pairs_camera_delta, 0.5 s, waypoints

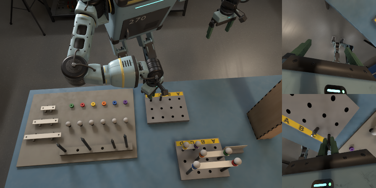R 53 8 995, 0 53 85, -65 65 -40, 11. L 394 -316 1013, 0 53 85, -90 37 -23, 110. Base. Camera 923, 0 -53 -85

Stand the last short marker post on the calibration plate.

R: position x=+0 y=+8 z=+12 grip=-11 | base forward=+0 left=+0 turn_left=+0.0
